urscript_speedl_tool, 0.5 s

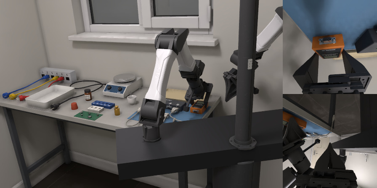R 343 555 1252, -75 62 -23, 29 0 -96, 0. L 240 636 1386, 31 78 54, -86 0 51, 67. Camera 659, -3 37 93, 100 8 0

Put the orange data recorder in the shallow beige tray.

speedl(in_tool([0.000, 0.000, 0.000, 0.00, 0.00, 0.00]), a=5) # right
rq_move(255) # right
speedl(in_tool([-0.004, 0.001, -0.023, 0.00, 0.05, 0.00]), a=5) # left
rq_move(87) # left
